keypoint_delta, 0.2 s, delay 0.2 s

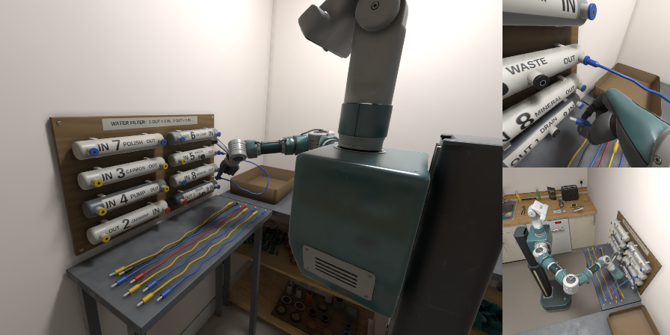R -133 325 995, -49 86 16, 20 -7 98, 2, tips 16 34 124, 16 58 125, 6 45 62, -10 43 56, -22 42 51. Base. Camera 505, 1 27 96, 100 -5 0

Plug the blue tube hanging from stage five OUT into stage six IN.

R502446510506501520508501510t501511497i501489496m500500500r500500500l500500500 B500500500
